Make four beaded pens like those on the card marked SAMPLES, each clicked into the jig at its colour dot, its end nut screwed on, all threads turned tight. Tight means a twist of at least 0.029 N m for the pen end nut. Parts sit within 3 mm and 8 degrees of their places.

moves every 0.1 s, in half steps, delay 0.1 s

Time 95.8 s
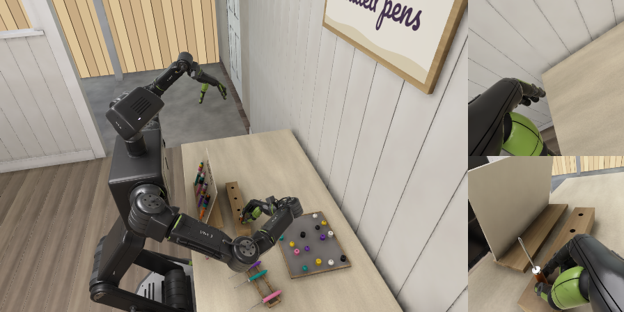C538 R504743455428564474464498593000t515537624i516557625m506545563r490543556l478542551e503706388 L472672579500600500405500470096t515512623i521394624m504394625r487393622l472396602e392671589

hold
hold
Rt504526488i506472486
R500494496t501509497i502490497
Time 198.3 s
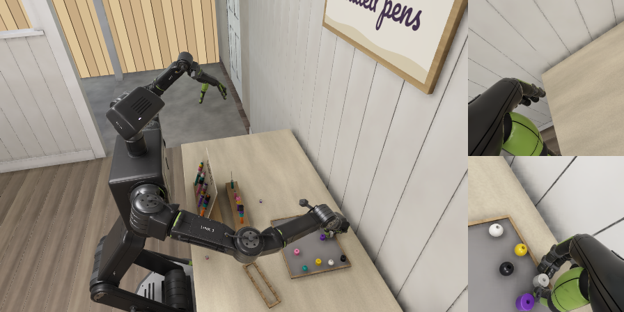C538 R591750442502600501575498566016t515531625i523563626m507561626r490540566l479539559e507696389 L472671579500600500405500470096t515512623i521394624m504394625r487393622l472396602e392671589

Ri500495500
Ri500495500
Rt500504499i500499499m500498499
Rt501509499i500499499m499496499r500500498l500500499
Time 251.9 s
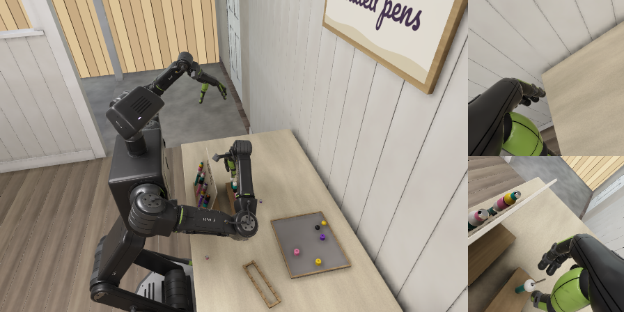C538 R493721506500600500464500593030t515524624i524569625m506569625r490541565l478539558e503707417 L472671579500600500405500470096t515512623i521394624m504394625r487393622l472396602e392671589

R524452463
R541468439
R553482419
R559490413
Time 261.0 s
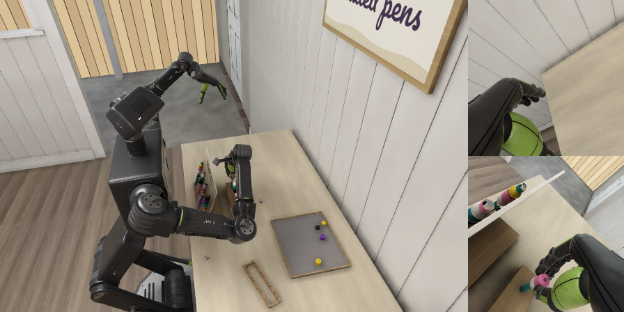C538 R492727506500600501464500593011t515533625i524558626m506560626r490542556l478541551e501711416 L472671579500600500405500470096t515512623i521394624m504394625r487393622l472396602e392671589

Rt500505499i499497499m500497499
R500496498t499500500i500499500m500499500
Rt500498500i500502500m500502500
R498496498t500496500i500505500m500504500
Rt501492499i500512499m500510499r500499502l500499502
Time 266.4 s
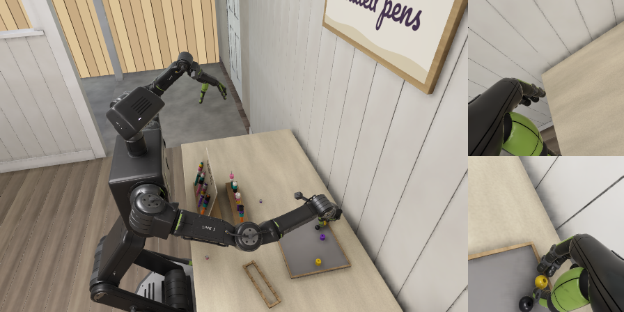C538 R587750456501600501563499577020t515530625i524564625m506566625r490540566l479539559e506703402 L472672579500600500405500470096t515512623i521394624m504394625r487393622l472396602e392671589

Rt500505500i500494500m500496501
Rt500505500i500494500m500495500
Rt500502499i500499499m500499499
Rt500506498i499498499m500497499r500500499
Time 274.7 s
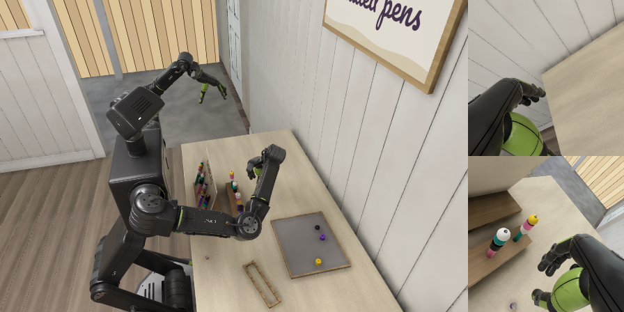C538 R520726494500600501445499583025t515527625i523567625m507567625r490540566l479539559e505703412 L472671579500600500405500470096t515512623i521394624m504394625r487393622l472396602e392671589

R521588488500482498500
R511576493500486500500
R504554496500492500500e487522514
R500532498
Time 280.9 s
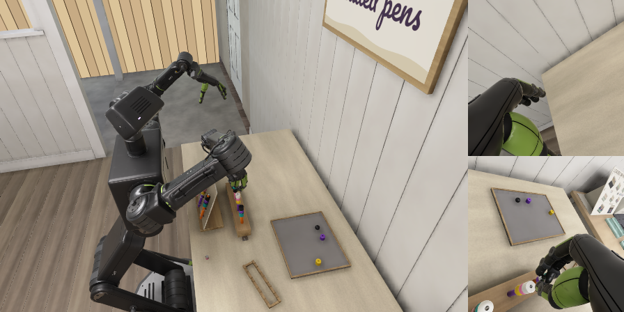C538 R499712472500600500584500446004t515539624i524559625m506556625r490542556l478542551e498634420 L471671579500600500405500470096t515512623i521394624m504394625r487393622l472396602e392671589

R500498498500394500500
R498500498500400500500t502506499i498494498m500498499
R498498498500416500500
R498498498502444500500
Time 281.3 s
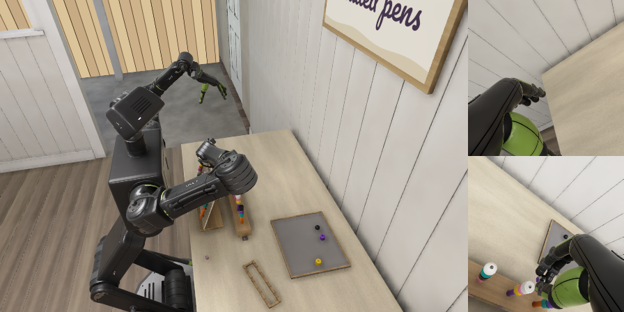C538 R500712472501600499598499519004t515538624i524559625m506555625r490542556l478542551e501636402 L472671579500600500405500470096t515512623i521394624m504394625r487393622l472396602e392671589

R498498498502474500500
Rt501506498i499495498m500499500
Rt501504499i500496499r500500501l501500501
Rl501499502
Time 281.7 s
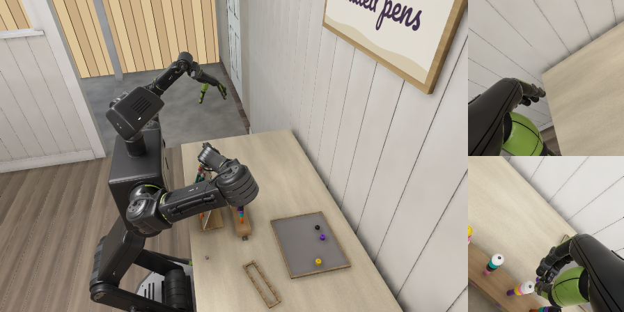C538 R499712472501600500593499537004t515538625i523559625m506555625r490542556l478542551e502638394 L472671579500600500405500470096t515512623i521394624m504394625r487393622l472396602e392671589

R497506494r500500502
R493520491t501505498m500500499
R493526493
R496520496
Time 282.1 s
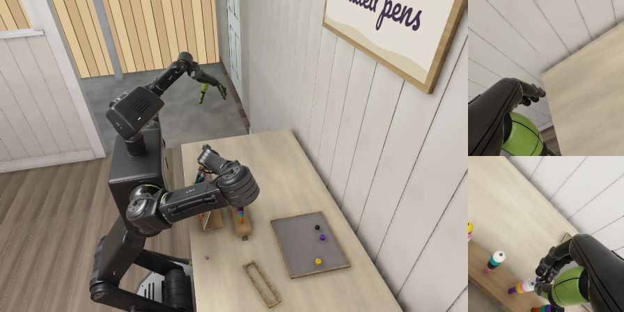C538 R499715471501600500593499536004t515538624i524559625m506555625r490542558l479541552e502640394 L472671579500600500405500470096t515512623i521394624m504394625r487393622l472396602e392671589

R498514498e503502510
R498512498
R498508496
hold
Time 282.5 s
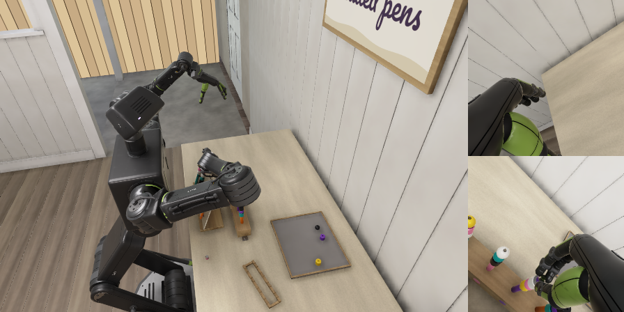C538 R499718471501600500593499537004t515538624i524559625m506556625r490542558l479541552e503641396 L472671579500600500405500470096t515512623i521394624m504394625r487393622l472396602e392671589

hold
hold
R498498498500528500500
R498500500500560500500
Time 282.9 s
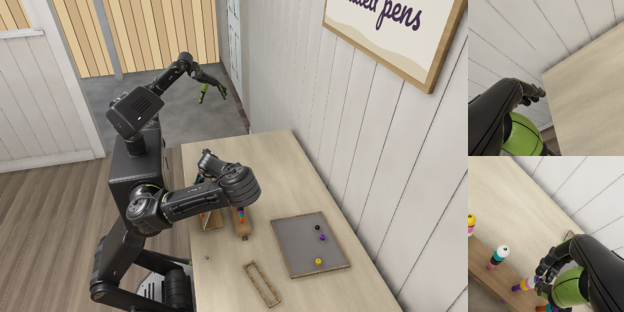C538 R499719471501600500594499534004t515538624i524559625m506556625r490542558l479541552e504641396 L472671579500600500405500470096t515512623i521394624m504394625r487393622l472396602e392671589

R498500502500584500500
R498498502500598498500t501505499i498496498m500498500e493498597
R496498500500604498500t501506498i498495498r500500499
R496498500500606500500l500501499
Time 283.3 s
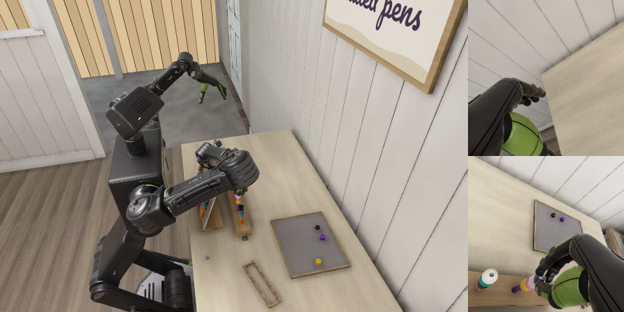C538 R498719472501600500595499470004t515538624i523559625m506556625r490542558l479541552e503641413 L472672579500600500405500470096t515512623i521394624m504394625r487393622l472396602e392671589

R498500498500606500500t501507498m500498499r499501498
R500500500500606500500e503534546
R500498500500606500500e513556529
R500498500500606500500
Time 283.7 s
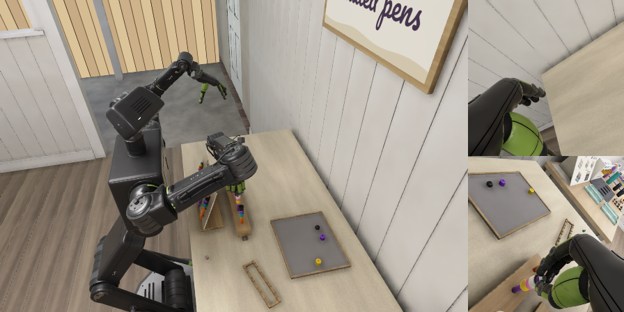C538 R498719472501600500536500407004t515538624i523559625m506555625r490543556l478542551e504650427 L472671579500600500405500470096t515512623i521394624m504394625r487393622l472396602e393671589

R502500498500604500500
R502500498500604500500e504510498
R502498498500604500500e503498490
R502498498502606498500
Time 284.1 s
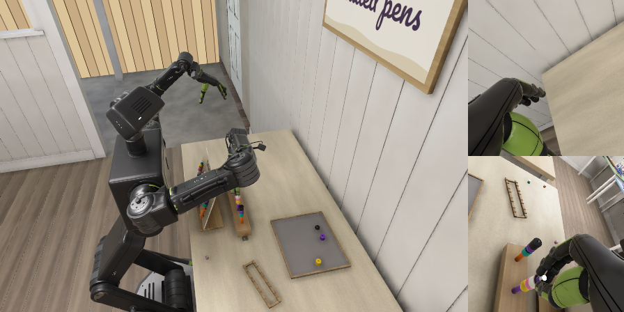C538 R499719472500600500468500405004t515538624i523559625m506555625r489543556l478542551e505653427 L472671579500600500405500470096t515512623i521394624m504394625r487393622l472396602e392671589

R502498496502606498500
R502498496500606500500
R502498496500606500500
R501498494502604500500
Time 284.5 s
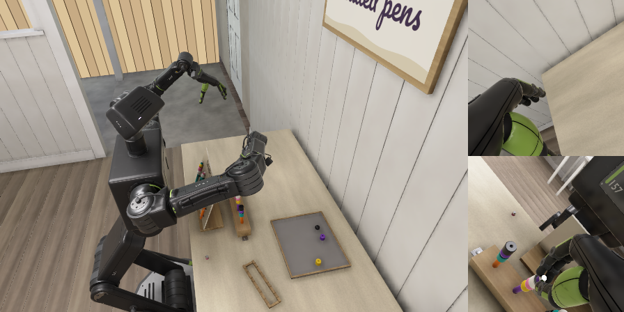C538 R500719472501600499406500466004t515538624i523559625m506555625r489543556l478542551e508654414 L472672579500600500405500470096t515512623i521394624m504394625r487393622l472396602e392671589

R499498494502604500500
R499498494502606500500
R499498494502606498500
R497498494502606498500
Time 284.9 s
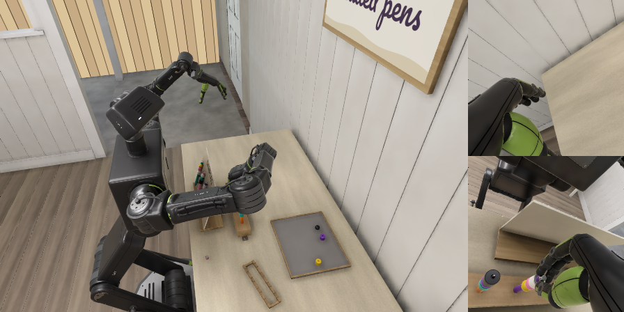C538 R500719472500600500406500533004t515538624i523559625m506555625r489543556l478542551e508653400 L472671579500600500405500470096t515512623i521394624m504394625r487393622l472396602e392671589

R497498494502606498500
R497498494502604498500e457432444
R495498494502604498500
R494498497502600498500
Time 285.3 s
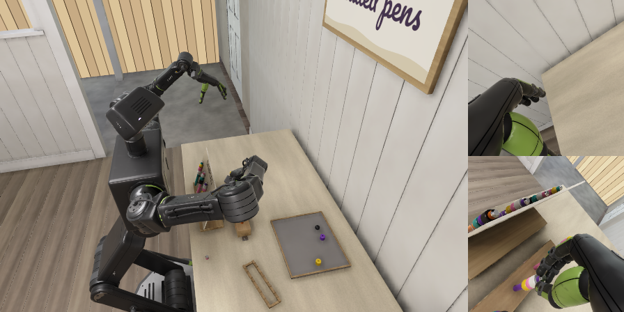C538 R500719471501600499458501591004t515538624i523559625m506555625r489543556l478542551e502643384 L472672579500600500405500470096t515512623i521394624m504394625r487393622l472396602e392671589

R494496497502576500500
R496496496502548500500
R498498496500536498500
R499496494500530498500
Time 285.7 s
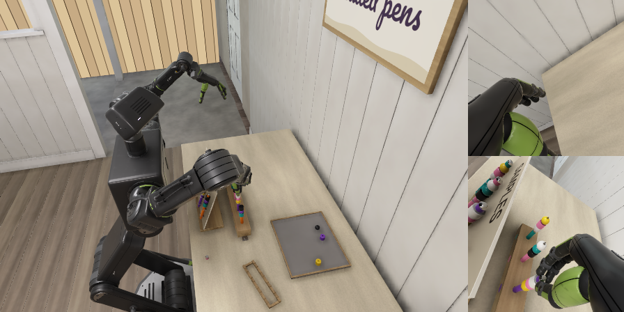C538 R499719471500600500508500600004t515538624i523559625m506556625r489543556l478542551e490622391 L471672579500600500405500470096t515512623i521394624m504394625r487393622l472396602e392671589

R500496496500518500500t501505499
R498496498500506500500i500496499m500499500
Ri500495498r500499501
Ri499496498l500499501
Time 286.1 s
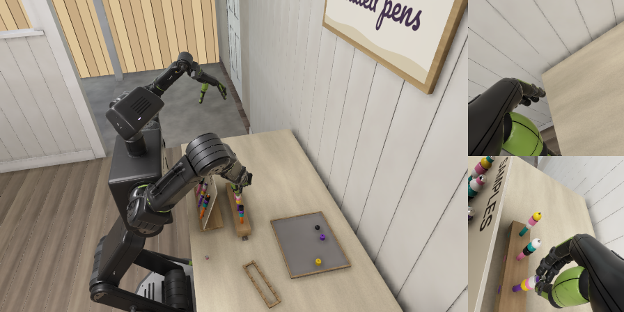C538 R499719471500600500519500598004t515538624i524559625m506556625r489543556l478542551e484615398 L472671579500600500405500470096t515512623i521394624m504394625r487393622l472396602e392671589

Rt501504499i499497499l500500501
R496496500t500501500i499499500m500499500r500501499l501500500
R496494500500494500500t500499500i500501500m500501500l500501499
R494496501500470500500t500497500i500503500m500503500e540550445
R496498500500442500500t500495500i500505500m500506500
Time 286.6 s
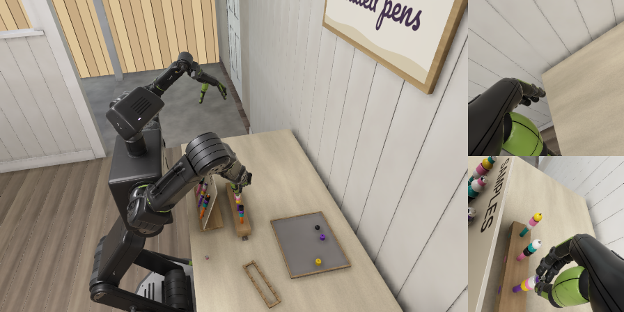C538 R499718471500600500517500598006t515537625i523560625m506556626r490543557l478542552e484616397 L472671579500600500405500470096t515512623i521394624m504394625r487393622l472396602e392671589

R504500496500418500500t500491499i500507500m500510499r500500503l501498503e585644412
R505500493502404500500i500503500m500507499r500498506l501497505
R504500496502396502500t500496500r500499504l501499504
R498498500500392502500m500500501r500498505l500500502
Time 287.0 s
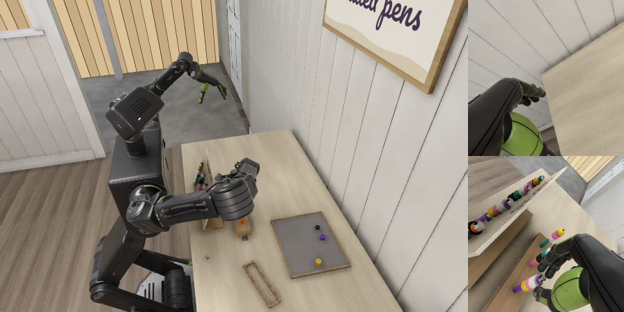C538 R499718471501600500462500593021t515530624i523566625m506565625r490542559l478540554e500642382 L472671578500600501405500470096t515512623i521394624m504394625r487393622l472396602e392671589

R494498503500390500500r500498504l501499503
R494498501500390500500m500499500
R496500500498390500500r500500502l501499503
R496500498498390500500r500500501
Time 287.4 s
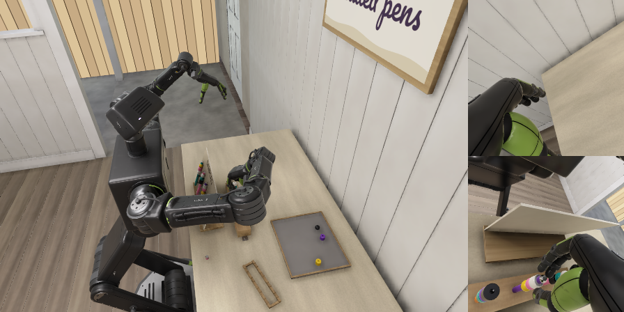C538 R500718472501600501407500536022t515529625i523565625m506565626r490540565l479539558e508656394 L472672579500600500405500470096t515512623i521394624m504394625r487393622l472396602e392671589

R496500498498390500500e499500601
R496498500498392500500e491486596
R496498500498390498500
R496498500500390498500
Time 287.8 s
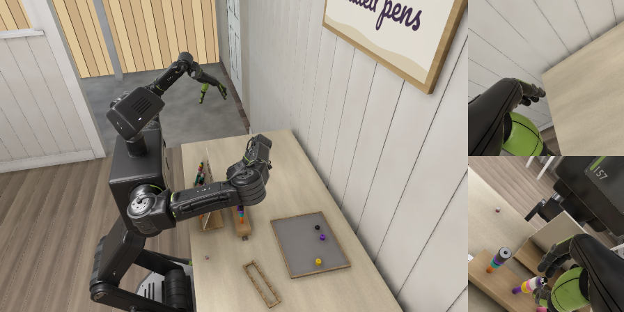C538 R499718472499600501410500457021t515529625i523565625m506565625r490540566l479539559e509657414 L472671579500600500405500470096t515512623i521394624m504394625r487393622l472396602e392671589

R496498498500390498500e479470561
R496498496500390498500
R496498496498390498500
R496500498500390498500e495496513
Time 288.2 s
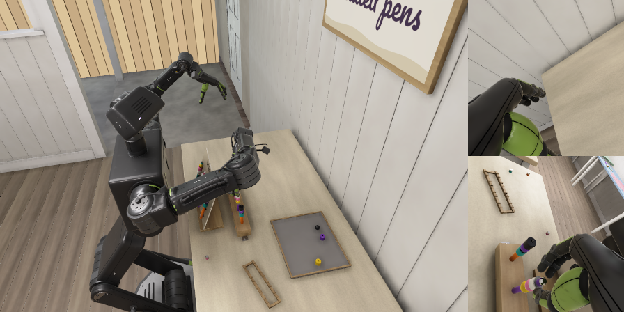C538 R499718472499600501480501402021t515529625i523565625m506565625r490540566l479539559e505652427 L472672579500600500405500470096t515512623i521394624m504394625r487393622l472396602e392671589

R498498498500392498500e490474503
R498498498500392500500e477438497
R498498496500392500500e480436482
R496498496500394500500
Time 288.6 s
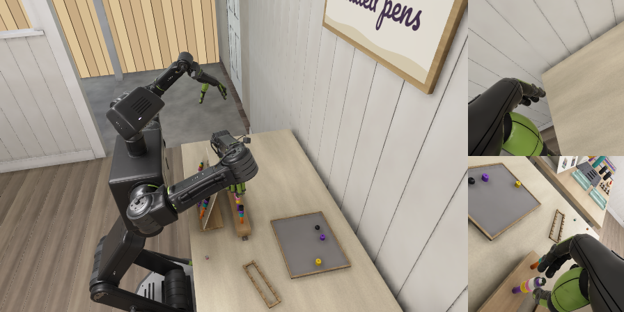C538 R499719472500600500549500413021t515529625i523565625m506565625r490540566l479539559e502646426 L472672579500600500405500470096t515512623i521394624m504394625r487393622l472396602e393671589

R498496496500392500500
R500498496500392500500e512500426
R500498496500392500500
R500498496500392500500
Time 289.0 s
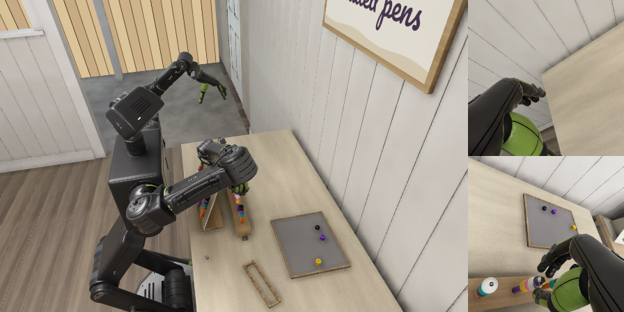C538 R499718472500600500597500475021t515529625i523565625m506565625r490540566l479539559e503641414 L471672579500600500405500470096t515512623i521394624m504394625r487393622l472396602e393671589

R500496496502392500500
R498498496502392502500
R499500494500396502500e486520393
R502500496500402500500
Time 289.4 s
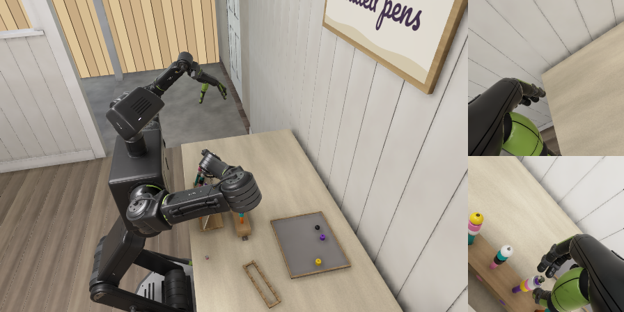C538 R499718472501600500584500554021t515529625i523565625m506565625r490540566l479539559e504644390 L472671579500600500405500470096t515512623i521394624m504394625r487393622l472396602e393671589

R502498498502414500500
R500498498502424502500
R502496500502446502500
R504496500502476502500
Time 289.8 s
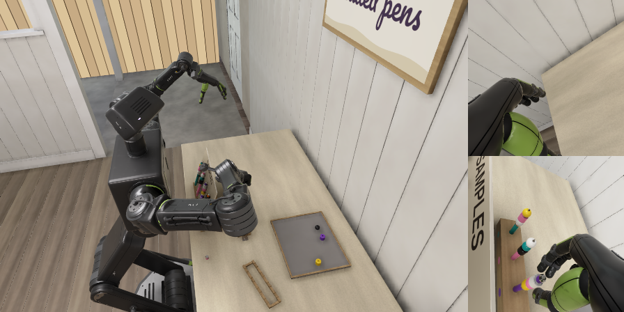C538 R498718471501600499533500594021t515529625i523565625m506565625r490540566l479539559e500647376 L472671579500600500405500470096t515512623i521394624m504394625r487393622l472396602e392671589

R502498498
hold
hold
Rt500506499i500496500m500496500
hold
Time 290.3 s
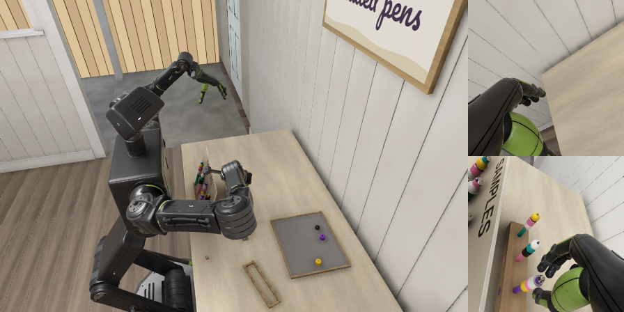C538 R499718472500600500523500597021t515529625i523565625m506565625r490540566l479539559e500647375 L472671579500600500405500470096t515512623i521394624m504394625r487393622l472396602e392671589

Rt500506500i500496500m500496500
Ri500496500m500496500
Rt500503500i500496500m500496500
Rt500504500i500496500m500496500
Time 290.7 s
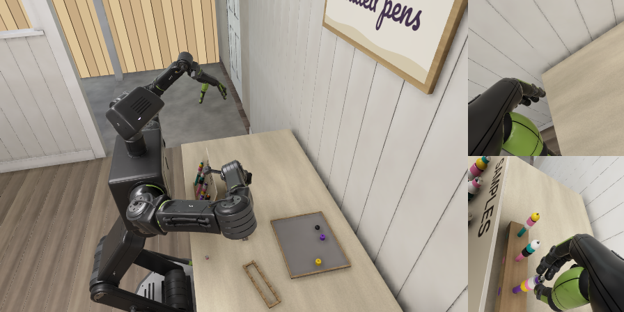C538 R499718472500600500523500597011t515535624i524561625m506560625r490540566l479539559e500647375 L472671579500600500405500470096t515512623i521394624m504394625r487393622l472396602e392671589

Rt500505500i500495500m500495500
Rt500499500i500501500m500495500
Rt501502499i500499499m500500499
Rt501507497i499497498m500499498r500500499l500501499
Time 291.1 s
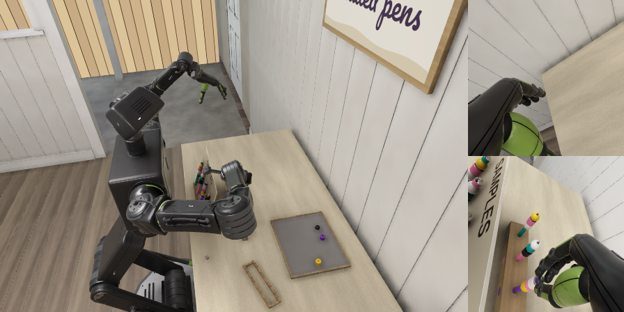C538 R499718472500600500523500597006t515536625i524558626m506556626r490540566l479539559e500647375 L472671579500600500405500470096t515512623i521394624m504394625r487393622l472396602e392671589

Rt501509498i499496499m500500499r500500497l500500498
Rt500507498l501500497
R498500496500514500500r500500497l501500497
R496502496500542500500m500498499r500500497e506502513
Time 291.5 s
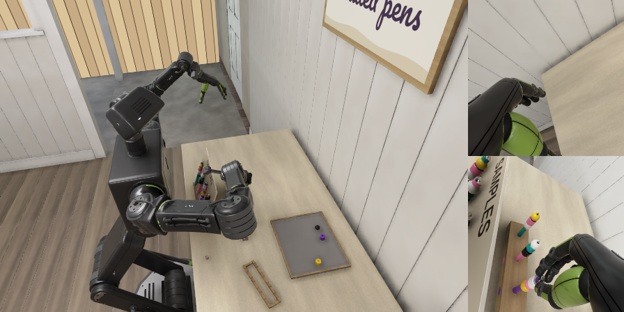C538 R499718472500600500523500597005t515538624i524558626m506556625r490540563l479539557e500647375 L472671579500600500405500470096t515512623i521394624m504394625r487393622l472396602e392671589

R496502496500568500500m500497499l500501498
R498500498500584498500t502506498i499495498r500501497l500501498
R498500500500592498500t502507498m500497499
R496500500500600500500r500501497l500501498e518480603
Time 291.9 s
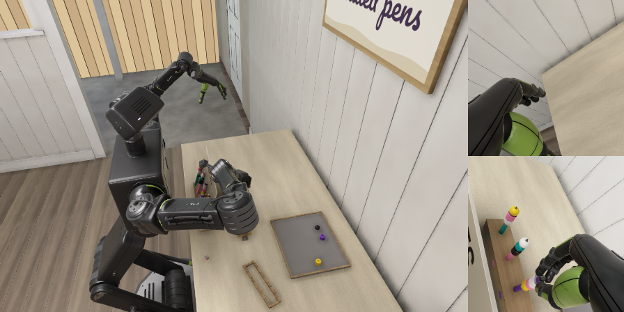C538 R499719471500600500563500578004t514538624i524558626m506556625r490540560l479540554e502647381 L472671579500600500405500470096t515512623i521394624m504394625r487393622l472396602e392671589

R498500500500606500500l500501498
R498500500498608498500r500501498
R498500500498610498500r500501498l500501499e498492621
R498500498498610500500
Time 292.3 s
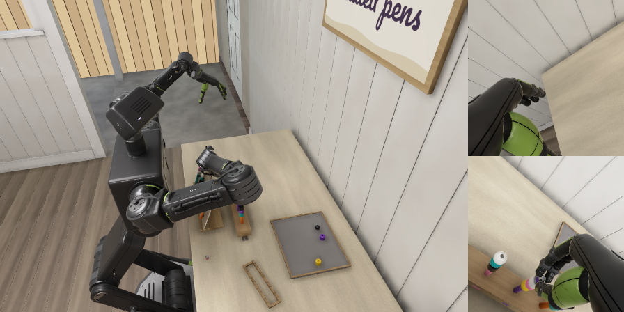C538 R499719472500600501599500512004t515538624i524558625m506556625r490541558l478541552e505644404 L472672579500600500405500470096t515512623i521394624m504394625r487393622l472396602e392671589

R498500498498610500500
R498500498498610500500r499501499l500500499e486502576
R498500498498610500500
R498498500500610500500e506542538
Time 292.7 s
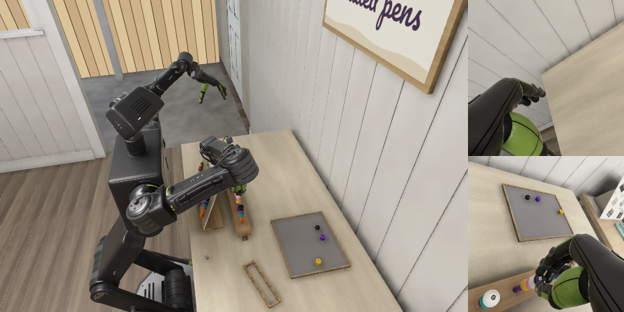C538 R498719472500600500577500436004t515538624i524558625m506556625r490542556l478542551e503644422 L472671579500600500405500470096t515512623i521394624m504394625r487393622l472396602e393671589

R498500500500608500500e518564518
R502500498500608500500
R502500496500608500500e504518504
R500500496500608500500e501496492
